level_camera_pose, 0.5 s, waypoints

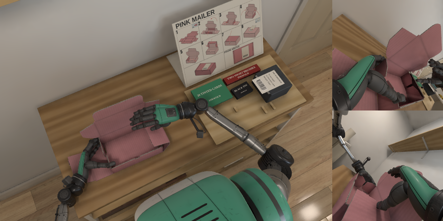R -69 1069 460, -78 61 -13, -57 -78 -27, 96, tips 16 -6 123, 21 106 124, 4 106 125, -12 107 122, -28 104 102. L -215 1152 397, 89 10 45, 46 -7 -88, 96, tips 31 18 119, 22 -114 120, 4 -113 122, -13 -114 117, -26 -104 102. Base. Camera 2004, 1 90 44, 100 -1 0
R483767365422561487443422473096t500500500i500500500m500500500r500500500l500500500 L446788349589510545546493412096t500500500i500500500m500500500r500500500l500500500 B500500500

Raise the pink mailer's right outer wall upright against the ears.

R501768374424563487442424472096t499495500m500500499 L446790349589509545546494411096t484499501i500503501m500502500l498500500
